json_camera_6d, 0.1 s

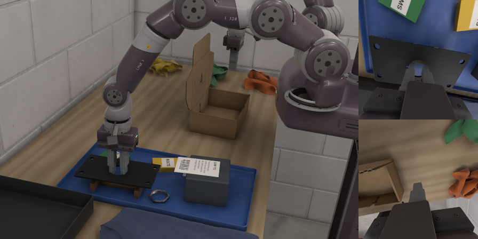R 211 -212 1677, -5 90 44, 31 -40 86, 0. L -160 133 1121, -5 90 43, 98 13 -15, 20. Base. Camera 1476, 6 -90 -44
{"right": {"position": [0.211, -0.212, 1.677], "rotation": [-0.948, -0.184, 0.260, 0.315, -0.403, 0.859], "gripper": 0.000}, "left": {"position": [-0.160, 0.133, 1.121], "rotation": [0.191, -0.415, 0.889, 0.980, 0.126, -0.152], "gripper": 0.020}, "base": [0.000, 0.000, 0.000]}

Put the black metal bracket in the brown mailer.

{"right": {"position": [0.212, -0.212, 1.677], "rotation": [-0.948, -0.185, 0.260, 0.315, -0.403, 0.859], "gripper": 0.000}, "left": {"position": [-0.159, 0.098, 1.105], "rotation": [0.192, -0.416, 0.889, 0.980, 0.129, -0.152], "gripper": 0.031}, "base": [0.000, 0.000, 0.000]}
